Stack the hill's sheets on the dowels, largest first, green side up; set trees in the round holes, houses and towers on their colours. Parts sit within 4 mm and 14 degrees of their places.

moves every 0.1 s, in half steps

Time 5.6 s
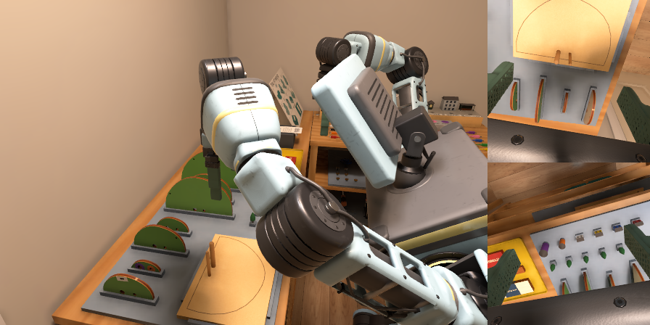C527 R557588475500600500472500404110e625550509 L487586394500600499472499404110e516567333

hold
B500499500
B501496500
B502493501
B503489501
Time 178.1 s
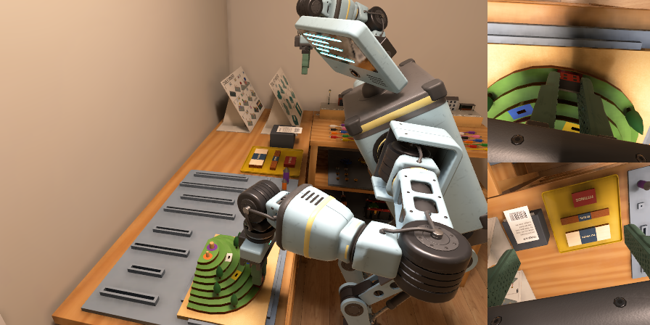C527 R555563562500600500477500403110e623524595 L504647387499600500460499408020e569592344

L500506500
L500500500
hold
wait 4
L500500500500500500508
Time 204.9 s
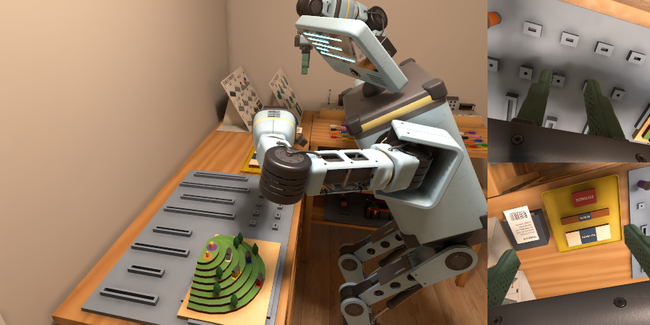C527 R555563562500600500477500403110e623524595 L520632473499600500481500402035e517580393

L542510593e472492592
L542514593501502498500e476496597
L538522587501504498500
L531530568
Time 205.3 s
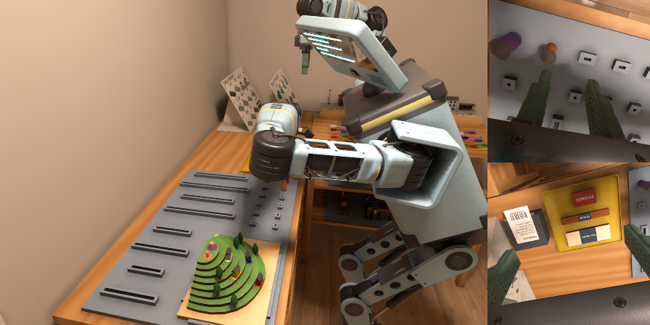C527 R555563562500600500477500403110e623524595 L529635492500600500478500402035e512579414

L521534546502502501500
L509528524502502501500
L504522508
hold
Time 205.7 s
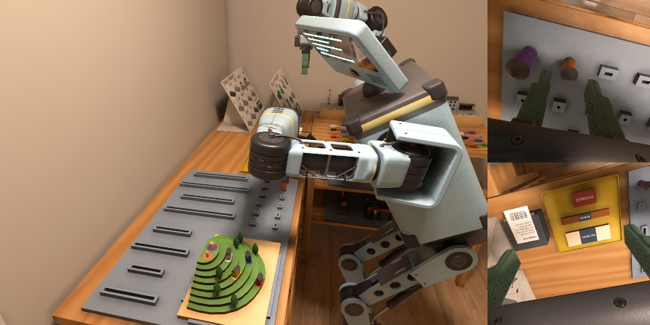C527 R555563562500600500477500403110e623524595 L531641496500600501477501403035e511583421

hold
hold
L500508500
L500516500
L500524500
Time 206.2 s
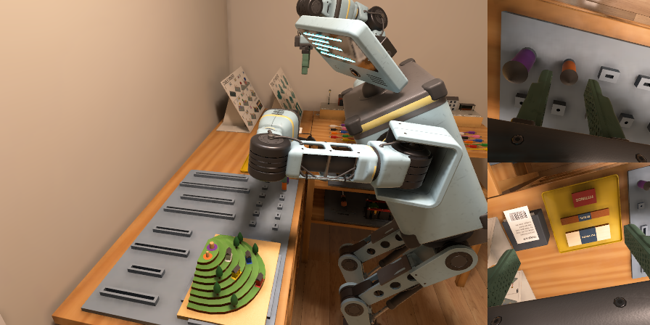C527 R555563562500600500477500403110e623524595 L531643496500600501477501403035e511584421

L500528500
L500524500
L500514500
L500506500
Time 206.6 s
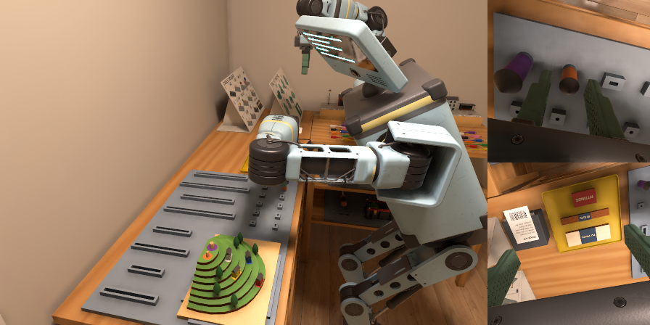C527 R555563562500600500477500403110e623524595 L531647496500600501477501403035e511587422

hold
hold
L500500500499500502481
hold
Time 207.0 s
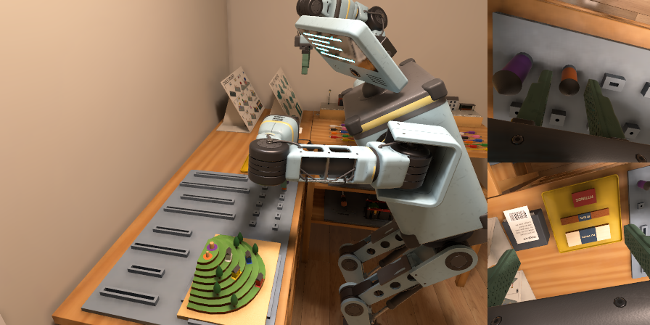C527 R555563562500600500477500403110e623524595 L531648496499600501477501403028e511587422

hold
hold
L500492500
L500480500
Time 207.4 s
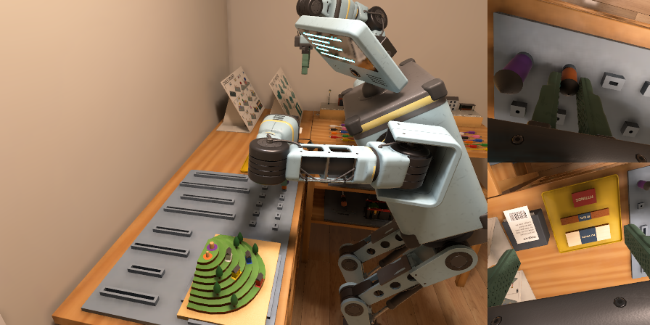C527 R555563562500600500477500403110e623524595 L531647496499600501477501403018e511587422

L496468492500500500497
L491460482e504470480
L480458464
L466460439
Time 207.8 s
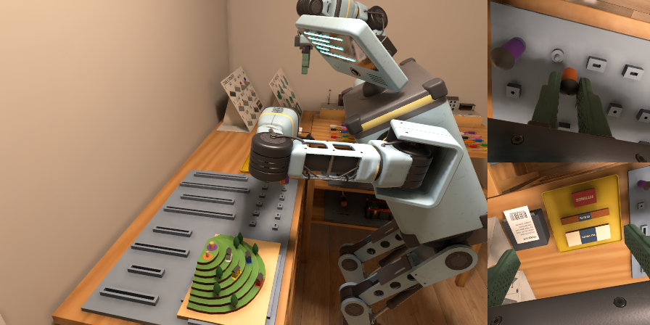C527 R555563562500600500477500403110e623523595 L528638491499600501477501403018e512581417

L456466419
L450470411
L449474409
L447478408498500499500
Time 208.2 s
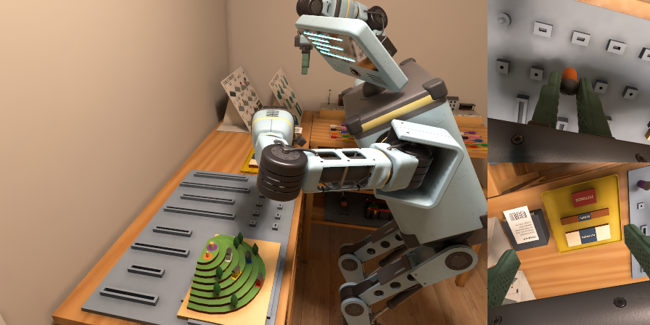C527 R555563562500600500477500403110e623523595 L518632474499600501477501403018e516580397

L447478406e539494416
L449480407
L449480407
L447480408
